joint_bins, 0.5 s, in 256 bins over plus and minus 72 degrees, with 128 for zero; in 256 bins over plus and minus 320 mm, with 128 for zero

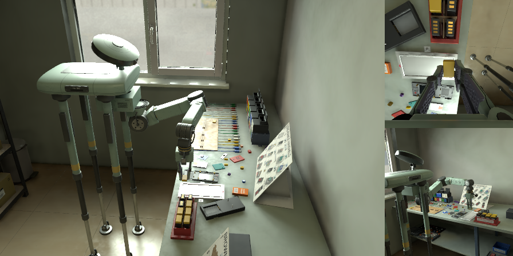R joints -7 110 86 108 69 88 -13, 521 -353 909, -1 1 -100, -100 -2 1, 24. Torso joints 609. Base. Camera 639 -1603 1809, -6 89 -46, 100 6 0

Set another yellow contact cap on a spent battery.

155 125 137 100 131 130 133 45 128 128 128 128
